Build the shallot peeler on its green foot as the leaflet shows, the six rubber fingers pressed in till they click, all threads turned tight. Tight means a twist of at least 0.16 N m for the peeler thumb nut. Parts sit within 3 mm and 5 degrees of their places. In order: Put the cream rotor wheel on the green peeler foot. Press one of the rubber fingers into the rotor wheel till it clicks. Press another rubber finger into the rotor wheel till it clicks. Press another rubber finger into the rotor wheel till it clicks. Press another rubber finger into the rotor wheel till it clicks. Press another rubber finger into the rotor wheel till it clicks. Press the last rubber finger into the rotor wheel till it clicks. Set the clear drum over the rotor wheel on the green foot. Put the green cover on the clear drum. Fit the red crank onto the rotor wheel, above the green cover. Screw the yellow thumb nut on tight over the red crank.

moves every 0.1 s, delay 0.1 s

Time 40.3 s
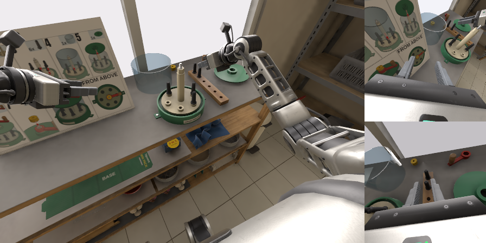C549 R522583399453560565581500559028e578578304 L436566338538557572589500454052e380544236 E477549

R498507503
R496514506500501500500
R495516508
R495516508
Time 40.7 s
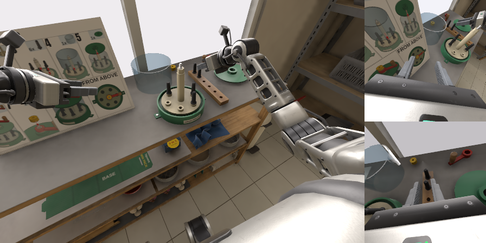C549 R521586400453560565581500558028e577579304 L436566338538557572589500454052e380544236 E477549

R495515507
R496514505
R498508503
hold
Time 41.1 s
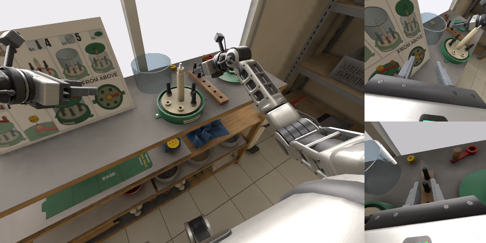C549 R519593403453560565581500558028e573580304 L436566338538557572589500454052e380544236 E477549

hold
R500500500500500500472
hold
hold
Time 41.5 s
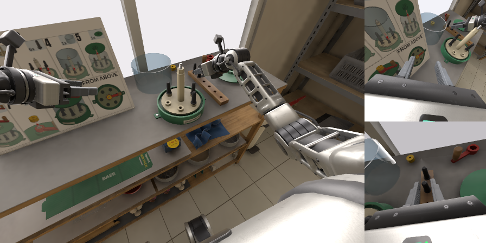C549 R519593404453559566581500558014e573580304 L436566338538557572589500454052e380544236 E477549

hold
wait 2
R500491499e498499502
R501480497500499500500e500496503
R502468491500498500500e506493504
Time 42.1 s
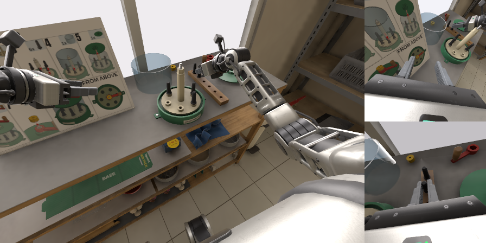C549 R519590403453559565581500558012e573579305 L436566338538557572589500454052e380544236 E477549

R504461484500497500500e511491504
R504457478500497500500e513491503
R503457473499496500500
R502462466499496500500
